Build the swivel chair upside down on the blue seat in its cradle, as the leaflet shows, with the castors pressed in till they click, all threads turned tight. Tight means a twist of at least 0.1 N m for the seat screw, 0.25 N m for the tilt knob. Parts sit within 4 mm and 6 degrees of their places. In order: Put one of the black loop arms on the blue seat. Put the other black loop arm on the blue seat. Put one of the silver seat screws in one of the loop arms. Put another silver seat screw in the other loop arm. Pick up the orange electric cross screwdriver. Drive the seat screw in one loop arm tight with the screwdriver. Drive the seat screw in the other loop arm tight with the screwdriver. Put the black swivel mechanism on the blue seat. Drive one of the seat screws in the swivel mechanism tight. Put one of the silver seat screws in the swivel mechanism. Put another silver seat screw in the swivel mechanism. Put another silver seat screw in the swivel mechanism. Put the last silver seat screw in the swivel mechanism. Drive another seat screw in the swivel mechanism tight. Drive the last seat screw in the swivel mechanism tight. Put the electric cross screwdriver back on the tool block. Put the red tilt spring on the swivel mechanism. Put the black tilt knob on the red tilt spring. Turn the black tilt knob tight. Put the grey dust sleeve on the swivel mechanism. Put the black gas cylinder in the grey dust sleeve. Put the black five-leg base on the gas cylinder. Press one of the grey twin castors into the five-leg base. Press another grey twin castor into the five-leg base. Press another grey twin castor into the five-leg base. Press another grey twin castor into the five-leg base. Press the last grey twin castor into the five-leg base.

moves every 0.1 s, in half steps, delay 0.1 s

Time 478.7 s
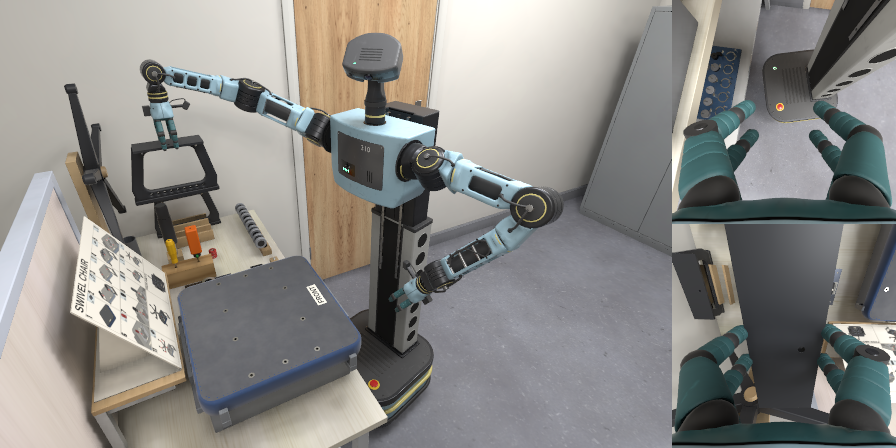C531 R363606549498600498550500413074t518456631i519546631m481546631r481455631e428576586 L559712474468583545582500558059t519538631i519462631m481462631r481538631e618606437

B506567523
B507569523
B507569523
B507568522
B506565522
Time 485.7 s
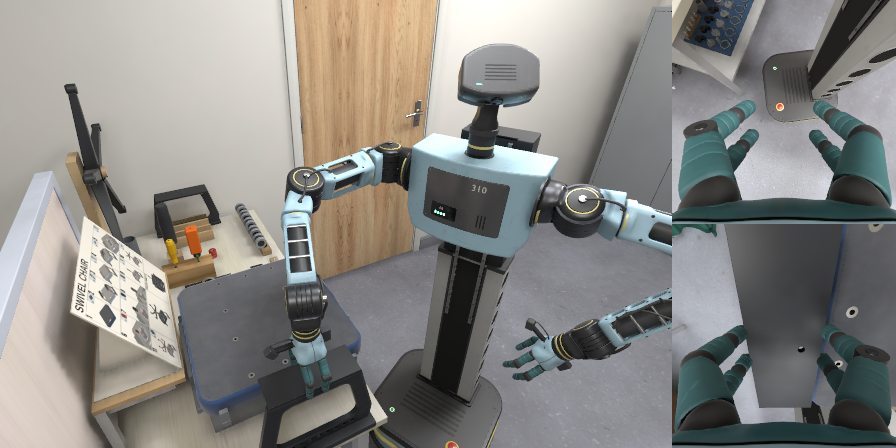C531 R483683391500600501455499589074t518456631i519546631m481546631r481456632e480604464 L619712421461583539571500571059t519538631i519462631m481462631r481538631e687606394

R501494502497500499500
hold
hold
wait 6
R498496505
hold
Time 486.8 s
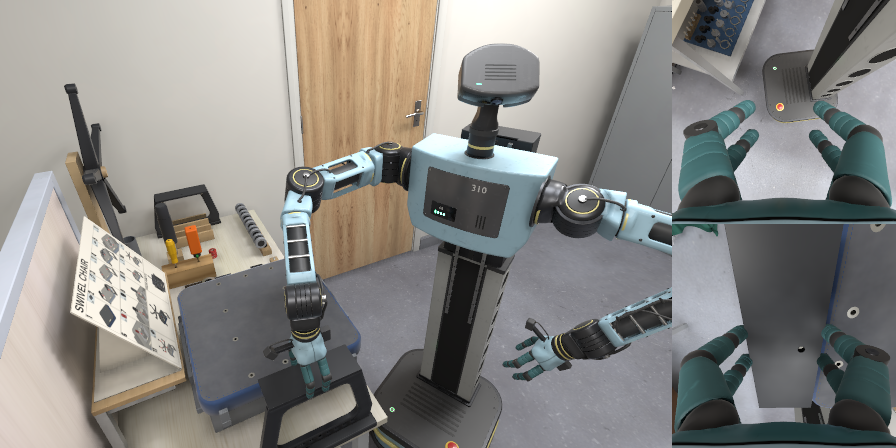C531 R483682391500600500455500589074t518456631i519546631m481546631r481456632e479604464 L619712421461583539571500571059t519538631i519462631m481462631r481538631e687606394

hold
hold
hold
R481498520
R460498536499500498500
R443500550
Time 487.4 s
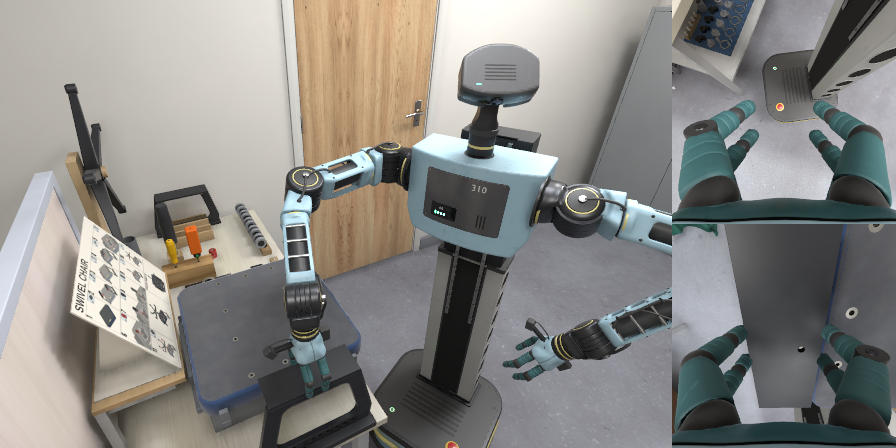C531 R480683393500600500455500589074t518456631i519546631m481546631r481456632e478604466 L619712421461583539571500571059t519538631i519462631m481462631r481538631e687606394

R438500554
R442504552
R448506547
R465510533501500497500e490500519
R482512517
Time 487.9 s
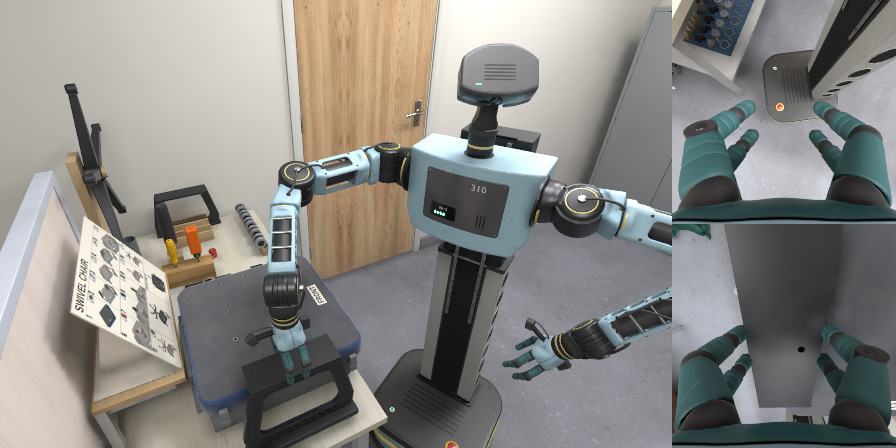C531 R469685402501600500455500589074t518456631i519546631m481546631r481456632e473604475 L619712421461583539571500571059t519538631i519462631m481462631r481538631e687606394

R494512506
R499512503
R501512502498500501500
R502510504
R500512504
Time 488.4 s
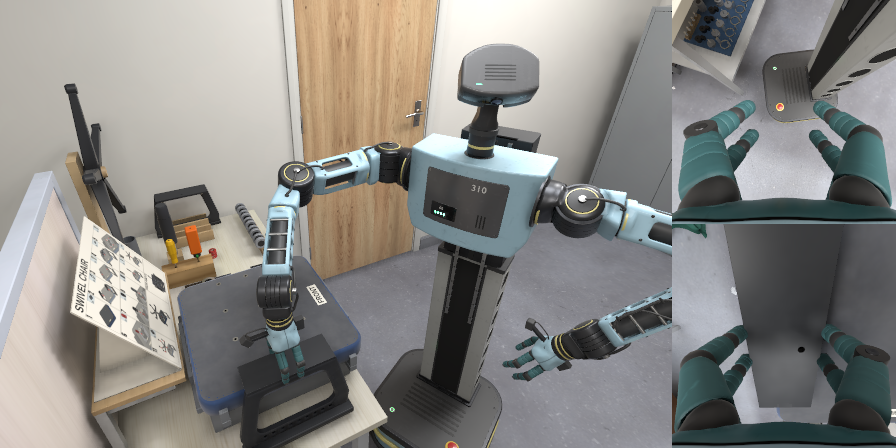C531 R468688403501600501455500589074t518456631i519546631m481546631r481455631e474605474 L619712421461583539571500571059t519538631i519462631m481462631r481538631e687606394

R500510504
hold
hold
hold
hold
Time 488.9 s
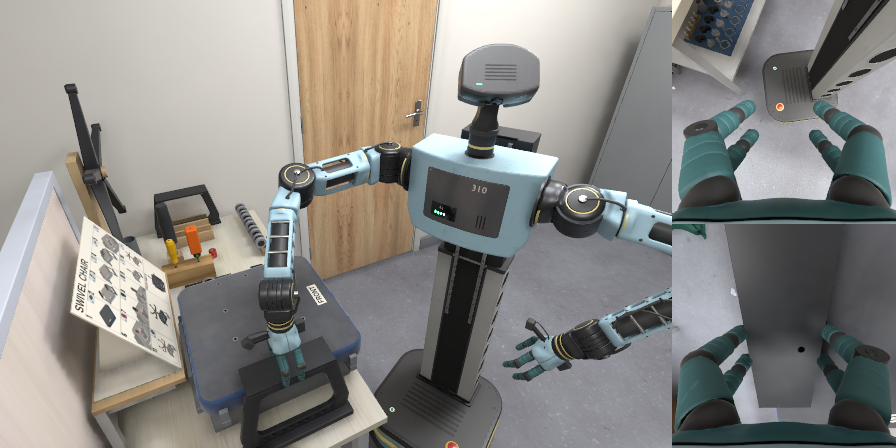C531 R468689403500600501455500589074t518456631i519546631m481546631r481455631e474606474 L619712421461583539571500571059t519538631i519462631m481462631r481538631e687606394

hold
R499500503t500517499i500474498m500474498r500524497
R499498503t500501500i500501500m500499500r500499500
Rt500498500i500502500m500502500r500498500
Rt500496500i500504500m500504500r500496500
Rt500490500i500509500m500509500r500491500
Rt500490500i500510500m500509500r500490500
Rt500494500i500506500m500505500r500494500
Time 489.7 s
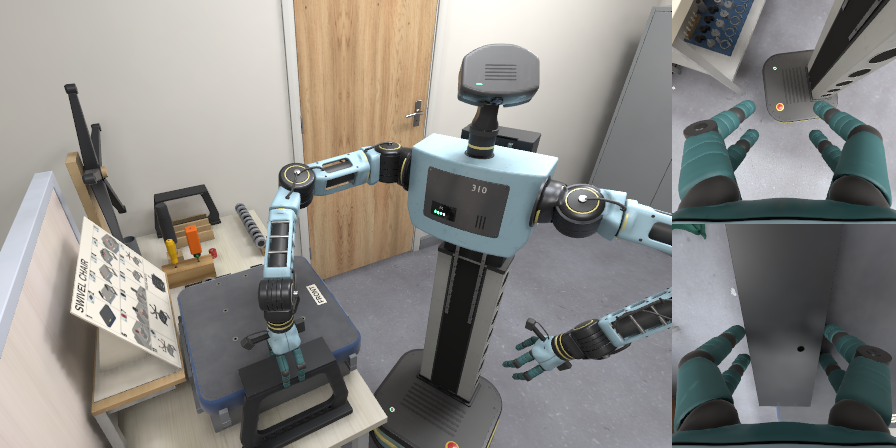C531 R468689403501600500455500589089t518448631i519552631m481552631r481448632e474606474 L619712421461583539571500571059t519538631i519462631m481462631r481538631e687606394

R501496502500500500500t500499500i500501500
R501482502
R501468502
R499462503
R499466503
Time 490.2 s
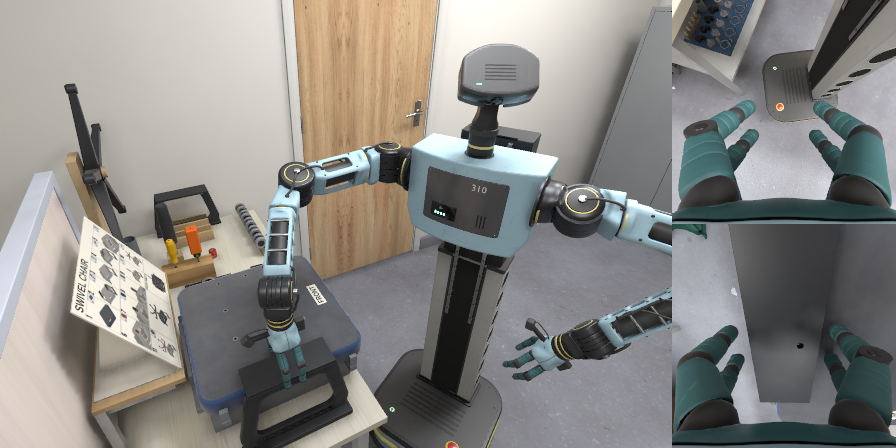C531 R468685403501600500455500589095t518444631i519556631m481556631r481445632e473604475 L619712421461583539571500571059t519538631i519462631m481462631r481538631e687606393

R502476504
R501488502
hold
hold
hold
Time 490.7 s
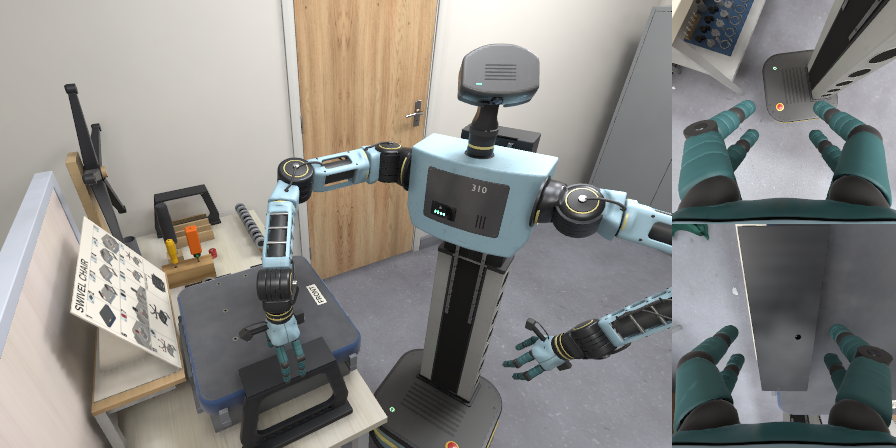C531 R468682403501600500455500589095t518444631i519555631m481556631r481445632e473603475 L619712421461583539571500571059t519538631i519462631m481462631r481538631e687606393

R490492515i500501500
R478484526501498497500
R467476536503496496500
R464474538502496495500
R467476536503496496500
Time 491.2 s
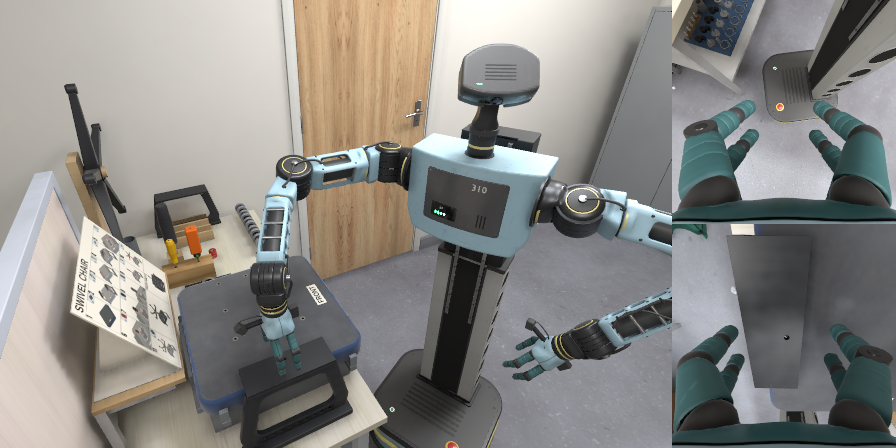C531 R463679408503600501453500588096t518444631i519556631m481556631r481445632e471602480 L619712421461583539571500571059t519538631i519462631m481462631r481538631e687606394

R474482528
R485488518502498499500
hold
hold
hold
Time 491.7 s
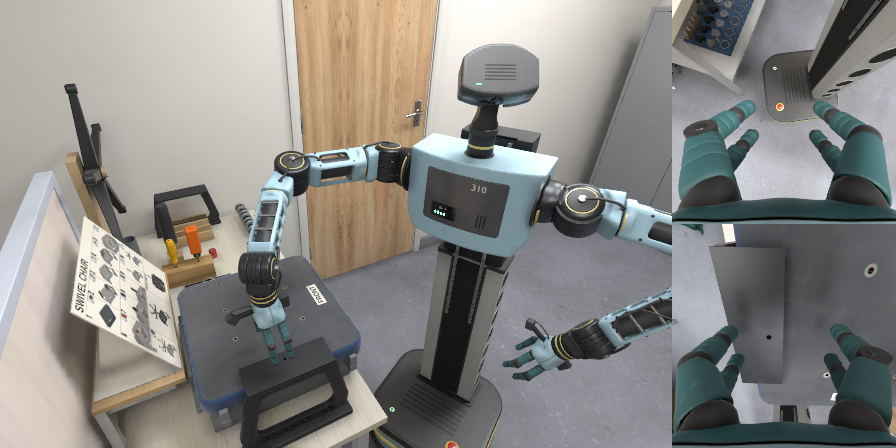C531 R460677411504600502452500588096t518444631i519556631m481556631r481445632e470601483 L619712421461583539571500571059t519538631i519462631m481462631r481538631e687606393

hold
B500496499
B499489497
B498481495
B497473493
B496466490
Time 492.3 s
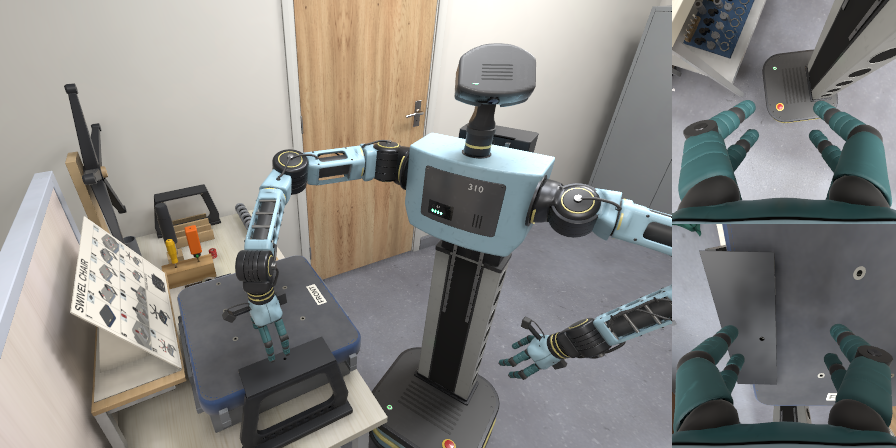C531 R454677417504600502453500589096t518444631i519556631m481556631r481445632e465601489 L613712426461583540572500570059t519538631i519462631m481462631r481538631e680606397

B496459488
B495453487
B494447486
B493442484
B493438482
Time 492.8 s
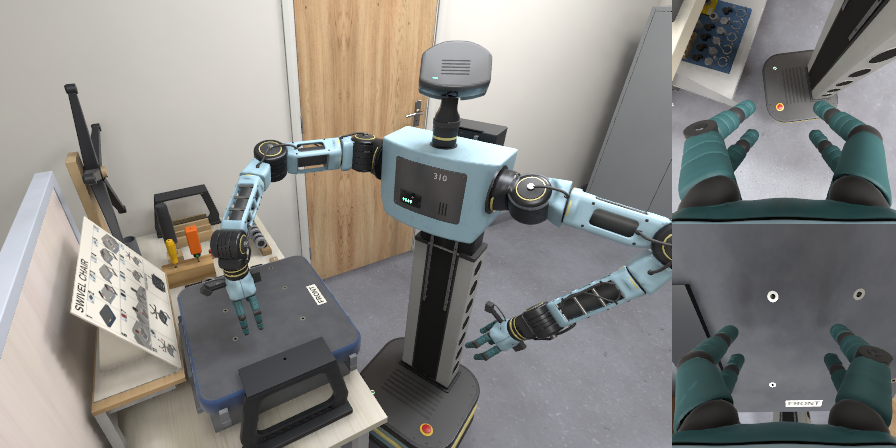C531 R435677439504600502457500590096t518444631i519556631m481556631r481445632e447601514 L594712441463583542575500566059t519538631i519462631m481462631r481538631e657606411

B493434481
B493431481
B492430481
B492429481
B492429480
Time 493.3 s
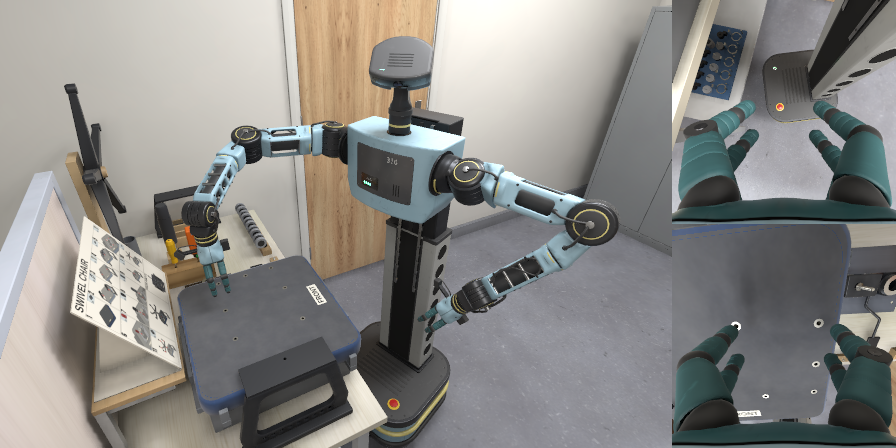C531 R406677476504600502464500593096t518444631i519556631m481556631r481445632e423601550 L564712467466583544579500561059t519538631i519462631m481462631r481538631e625606433

B492430480
B492432481
B492435482
B493438483
B494443484
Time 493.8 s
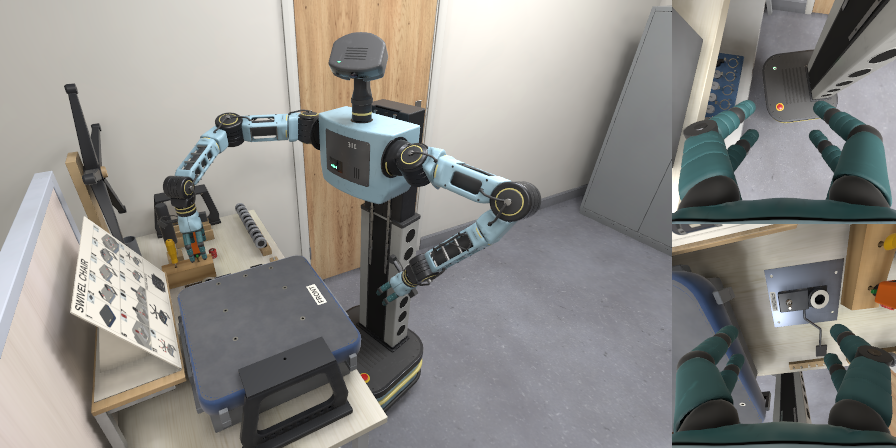C531 R378677519504600501471500596096t518444631i519556631m481556631r481445632e402601587 L535712497470583546584500555059t519538631i519462631m481462631r481538631e596606456

B494448486
B495454487
B496460489
B497467491
B497474493
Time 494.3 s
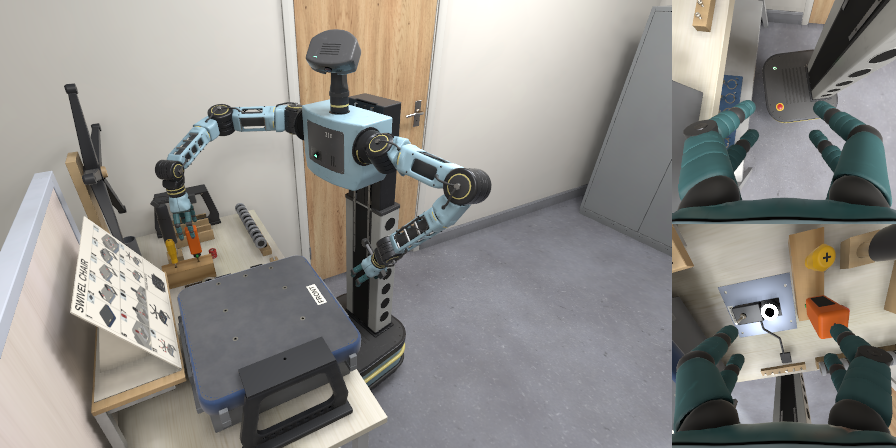C531 R362677546504600501476500597096t518444631i519556631m481556631r481445632e390601612 L518712517472583548586500551059t519538631i519462631m481462631r481538631e578606472

B498482495
B499490497
hold
hold
hold
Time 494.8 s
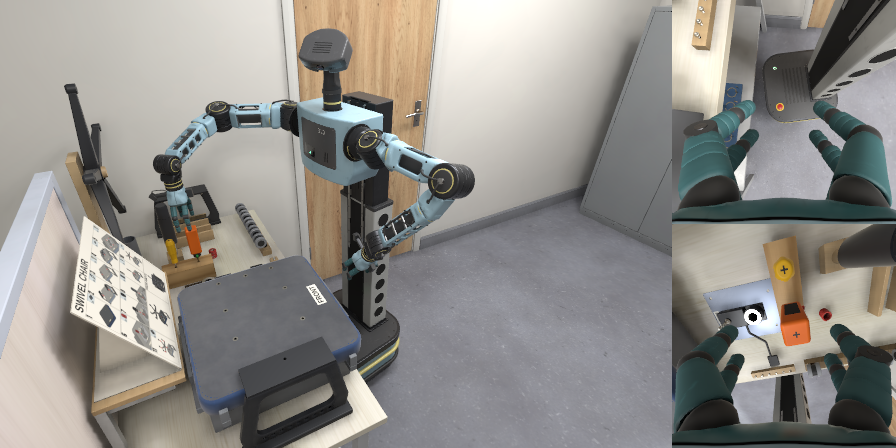C531 R359677551504600501477500597096t518444631i519556631m481556631r481445632e388601618 L515712521472583548587500550059t519538631i519462631m481462631r481538631e574606476

hold
hold
R491494521500498500500
R481486540
R469478567499494498500
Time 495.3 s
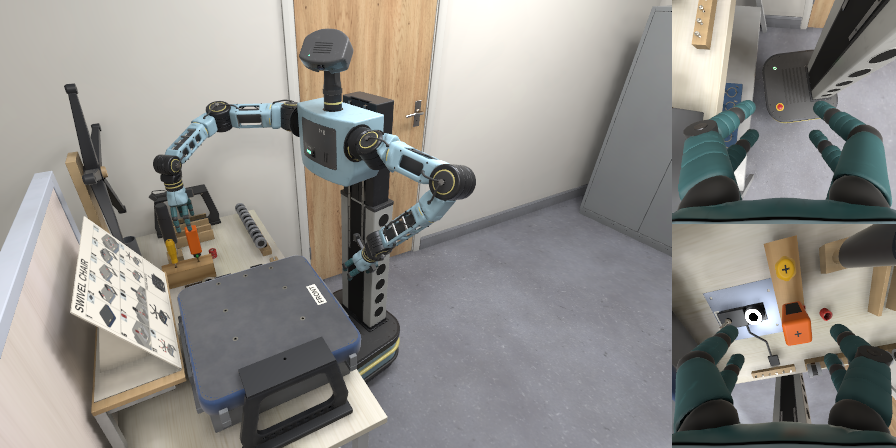C531 R359677552504600501476500597096t518444631i519556631m481556631r481445632e388601620 L515712520472583548587500550059t519538631i519462631m481462631r481538631e574606476

R457472592501492497500
R449470610501492497500
R444468619501492497500
R443470625502492499500
R442472627502490499500
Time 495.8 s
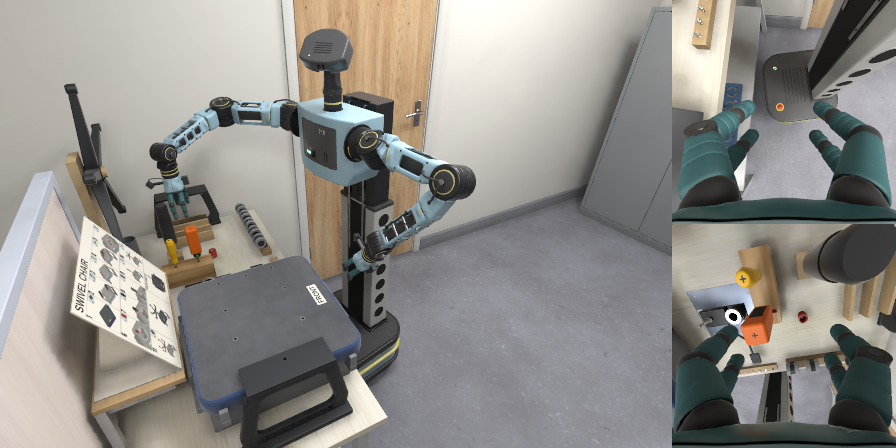C531 R349671572506600501471501596096t518444631i519556631m481556631r481445632e389600634 L515712520472583548587500550059t519538631i519462631m481462631r481538631e574606476

R443478629502490499500
R443482629502490499500
R444488631500492500500
R447494632501492502500e517498543
R449502633501492502500
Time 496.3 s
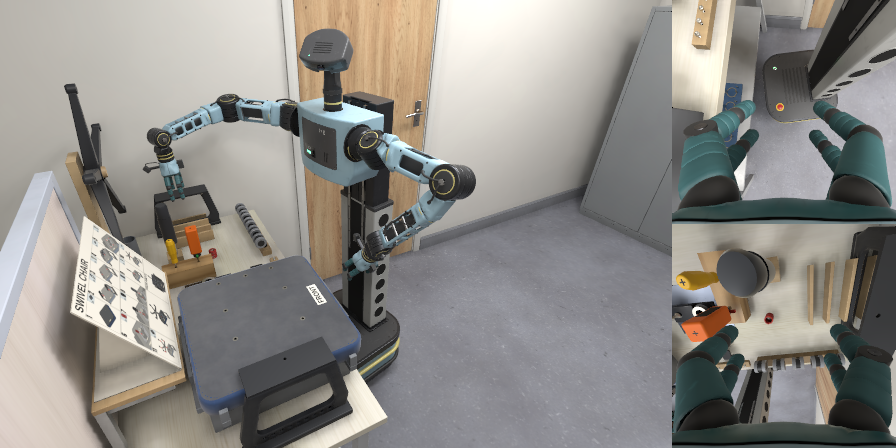C531 R337667598506600501465501594096t518444631i519556631m481556631r481445632e393600646 L515712520472583548587500550059t519538631i519462631m481462631r481538631e574606476

R451510632499492503500
R452518629500492504500
R455528625498492505500
R461536612499490507500
R470540594499492507500
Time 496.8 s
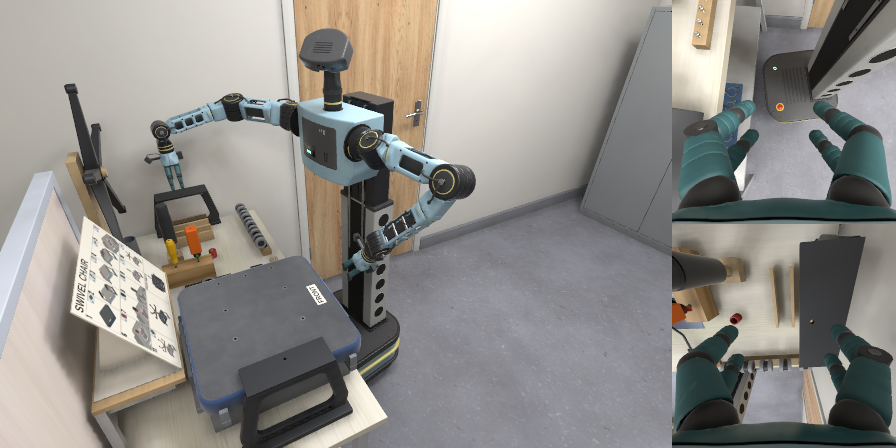C531 R327670624504600500459501591096t518444631i519556631m481556631r481445632e395602652 L515712520472583548587500550059t519538631i519462631m481462631r481538631e574606476

R479538566499492507500
R487534539499494507500
R494522519
hold
hold
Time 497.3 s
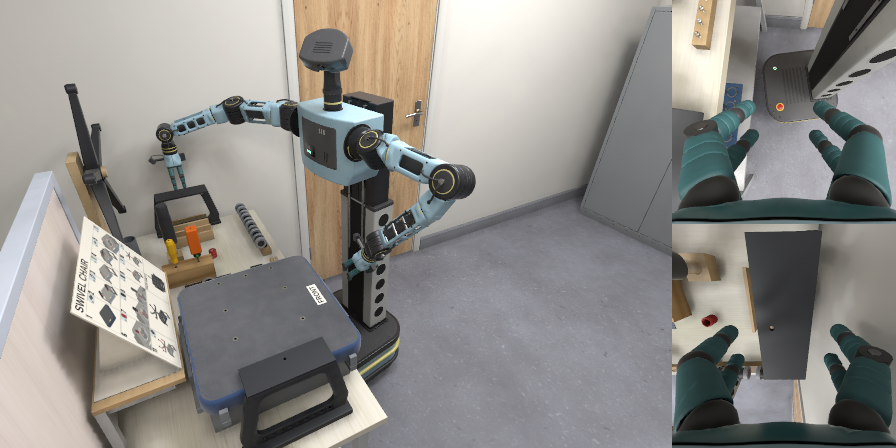C531 R323678636500600500455501589096t518444631i519556631m481556631r481445632e395605652 L515712520472583548587500550059t519538631i519462631m481462631r481538631e574606476

hold
hold
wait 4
R504498498
hold
hold
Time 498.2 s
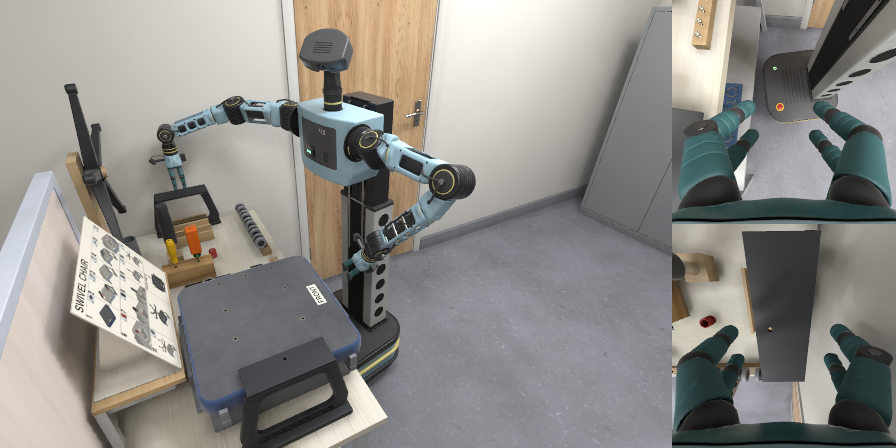C531 R323678635500600500455500589096t518444631i519556631m481556631r481445632e395605653 L515712520472583548587500550059t519538631i519462631m481462631r481538631e574606476

hold
R501522497
R500544496
R502554495
R500550496
R501540497
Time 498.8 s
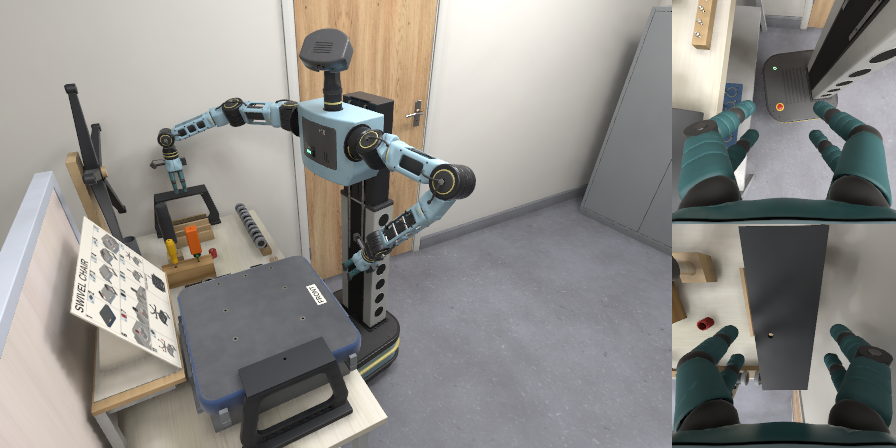C531 R323685635500600500455500589096t518444631i519556631m481556631r481445632e394607650 L515712520472583548587500550059t519538631i519462631m481462631r481538631e574606476

R502530499
R503520501
hold
hold
hold
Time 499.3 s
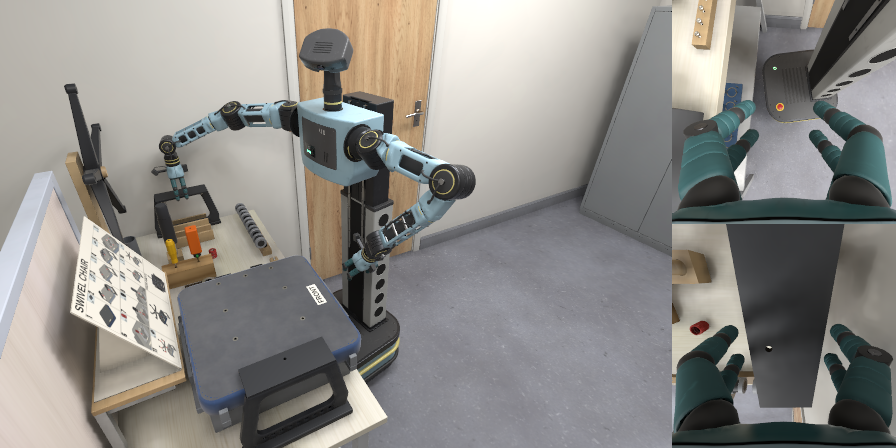C531 R323690635500600500455500589096t518444631i519556631m481556631r481445632e394609648 L515712520472583548587500550059t519538631i519462631m481462631r481538631e574606476

hold
Rt500513501i500489500m500489500r500511500
Rt500513501
Rt500512500i500489500m500489500r500510500
Rt500499500i500491500m500501500r500508500
Rt500510499i500484500m500483500r500515500
